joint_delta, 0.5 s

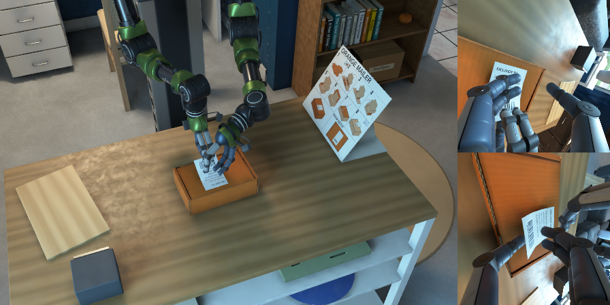R joints -18 14 87 1 -107 14, 603 -74 120, 57 3 -82, 82 6 57, 24, tips 0 -22 145, 12 20 147, -12 19 146. L joints -13 27 59 76 -53 95, 687 -76 149, 24 -54 -81, 32 -74 59, 40, tips 0 29 146, 12 -28 147, -12 -28 146. Torso joints 725. Base. Camera 1705 -360 1241, -68 22 -70, 33 94 -2

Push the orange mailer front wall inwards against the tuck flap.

R502509480505493499499t500501500i500500499m500499500 L487538355584532368499t500500500i500500500m500499500 B500500500
